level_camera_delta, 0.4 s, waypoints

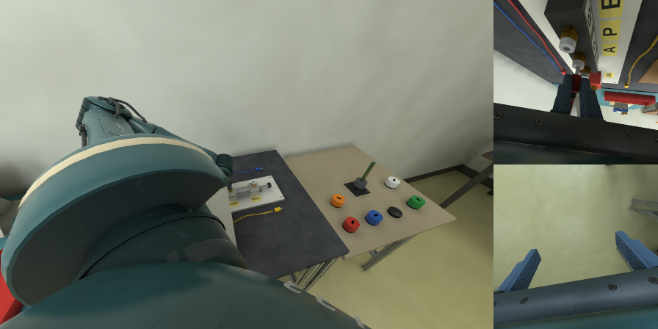R 494 228 -363, 0 100 0, -57 0 82, 110. L -219 479 406, -71 70 12, -16 0 -99, 13. Base. Head 55 41. Camera 586, 0 65 76, 100 0 0

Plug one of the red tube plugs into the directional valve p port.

R500500500 L498503501499499497488 B500500500 E496500
